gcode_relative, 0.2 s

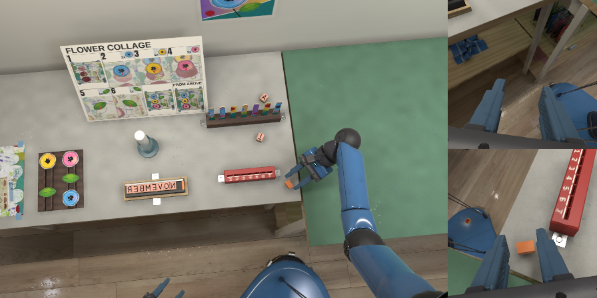R 396 -404 62, 21 70 -69, 96 -29 -1, 36. L 477 89 114, 1 -73 -68, -100 -2 0, 44. Base. Camera 428 -84 1383, 15 -19 -97, -77 -63 0

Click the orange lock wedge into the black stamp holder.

T1 G91 G1 X1.2 Y4.7 Z-18.9 A0.0 B0.0 C-0.3 S35.8
